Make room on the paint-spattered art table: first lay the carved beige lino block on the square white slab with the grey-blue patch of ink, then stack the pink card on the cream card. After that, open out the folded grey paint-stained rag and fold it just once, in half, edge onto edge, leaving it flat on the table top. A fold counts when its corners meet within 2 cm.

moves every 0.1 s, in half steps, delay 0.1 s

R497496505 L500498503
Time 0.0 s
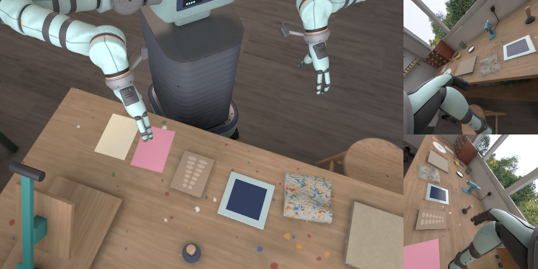C563 R461683354500600500542500409081t513490603i518589604m503590605e384638408 L577692394500600500458500591081t513510603i518411604m503411605e622661465

Rt500499500i500502500
Rt500493497i500508496m500505498
Rt499487493i500515491m500512493
Rt500483489i500518488m500516490
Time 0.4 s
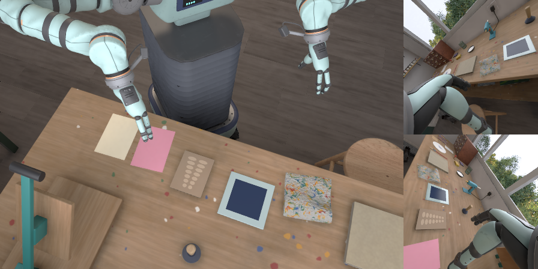C563 R461683354500600500542500409081t512484601i518594602m503594603e384637408 L577692394500600500458500591081t513510603i518411604m503411605e622661465

Rt499485489i500516489m500515489
Rt499491492i500512490m500511491
Ri500508492
Ri500506494
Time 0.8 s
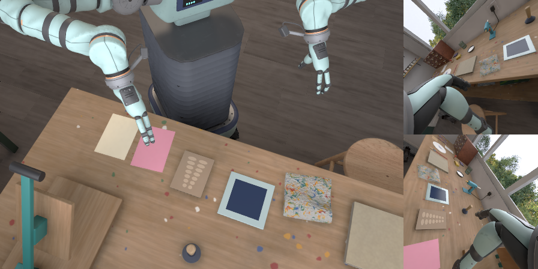C563 R461683354500600500542500409081t511470591i518608594m503609592e384637408 L577692394500600500458500591081t513510603i518411604m503411605e622661465

Rt501499499i500504495
Ri500503496
R499500502500498500500t501503503i500493503m500496503
R506512499498494499500t501504504m500495505e499522487
R515528496498486499500m500495504e501548474 L499496502
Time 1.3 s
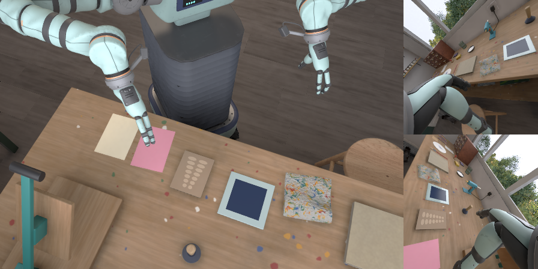C563 R461683354500600500542500409081t512469590i517609593m503610591e384639407 L577692394500600500458500591081t513510603i518411604m503411605e622661465

R528548491498474499500t500503502m500495503
R541568487498466499500m500497502
R547578484498462499500t500502501
R550580481497460498500t500502501i500497502m500499501
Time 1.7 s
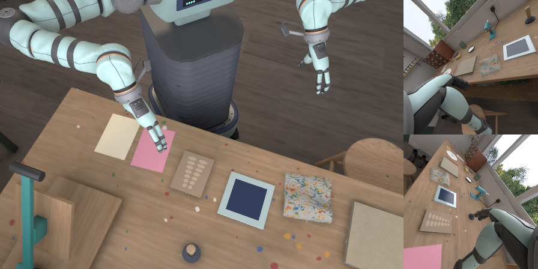C563 R467694351501600500558499418081t513473594i517603595m503604596e385655400 L577692394500600500458500591081t513510603i518411604m503411605e622661465

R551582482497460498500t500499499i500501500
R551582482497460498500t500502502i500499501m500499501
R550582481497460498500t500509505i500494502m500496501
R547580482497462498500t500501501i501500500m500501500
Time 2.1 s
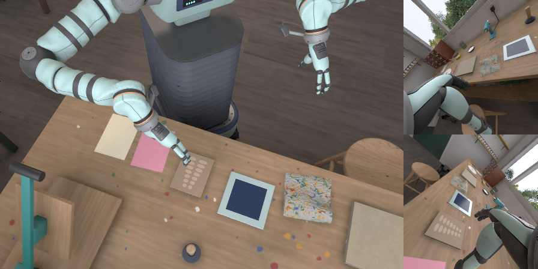C563 R479713347502600499580497440081t513474594i517603596m503603597e393676393 L577692394500600500458500591081t513510603i518411604m503411605e622661465

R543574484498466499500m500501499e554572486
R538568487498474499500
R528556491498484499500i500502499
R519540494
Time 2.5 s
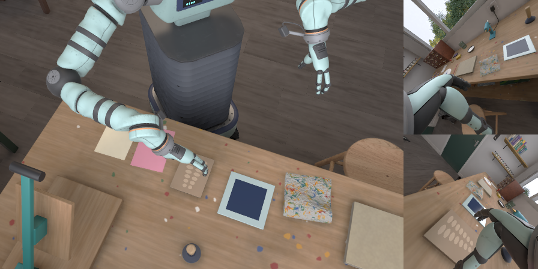C563 R489733342504600499593496464081t513476595i518602596m503603597e405694390 L577692394500600500458500591081t513510603i518411604m503411605e622661465

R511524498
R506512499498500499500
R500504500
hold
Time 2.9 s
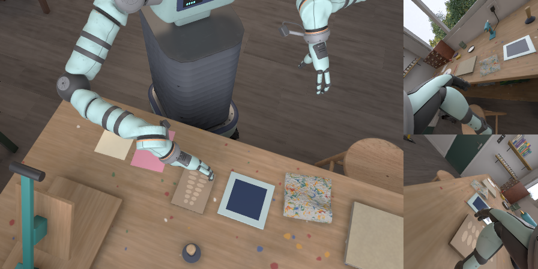C563 R492738341504600499594495466081t513476595i518603596m503603596e408696390 L577692394500600500458500591081t513510603i518411604m503411605e622661465

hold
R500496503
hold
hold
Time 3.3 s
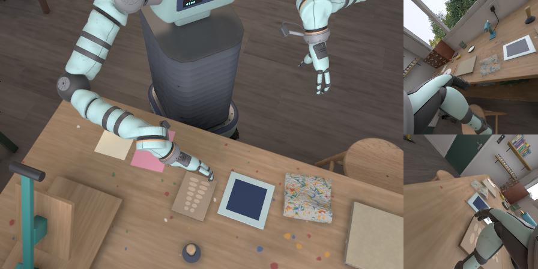C563 R492738341504600498594495466081t513476595i518603596m503603596e407696390 L577692394500600500458500591081t513510603i518411604m503411605e622661465

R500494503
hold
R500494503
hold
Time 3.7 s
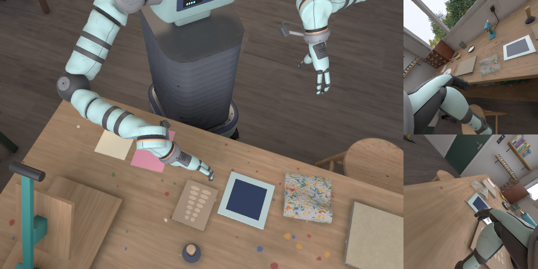C563 R492738341504600498594495466081t513476595i518603596m503603596e407696390 L577692394500600500458500591081t513510603i518411604m503411605e622661465

hold
R499492494t500502502i500497502m500498502
R501488484t500503502m500500501
R502486465t501512505i500491504m500496501
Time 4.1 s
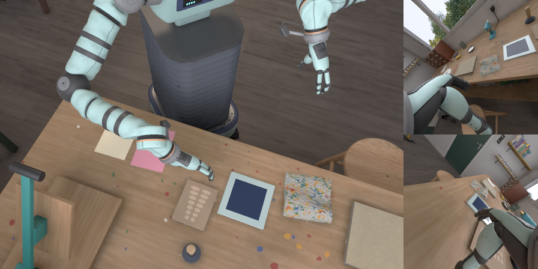C563 R492737340505600498594495466081t512476596i518602596m503602597e408696389 L577692394500600500458500591081t513510603i518411604m503411605e622661465

R504484445t500502500i500498501m500499500
R505488430t500509504i500494503m500496502
R505496426499502502500t500495498i500504498m500500501
R504502435
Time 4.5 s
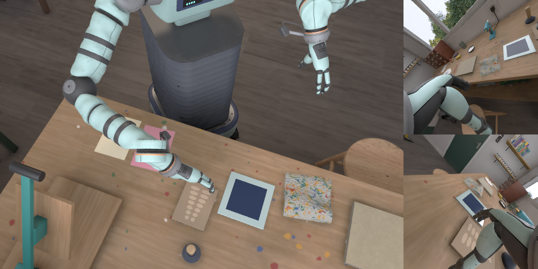C563 R493735327504600499594495466081t513484599i518596599m503600598e418694383 L577692394500600500458500591081t513510603i518411604m503411605e622661465

R504506449i500504498
R503508468m500501500
R500506486
R499502494
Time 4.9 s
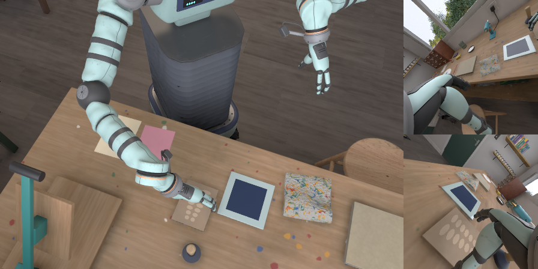C563 R494737317504600499594496465081t513479597i518600597m503600599e424694381 L577692394500600500458500591081t513510603i518411604m503411605e622661465

R500498500500502500500
R500496503
hold
hold
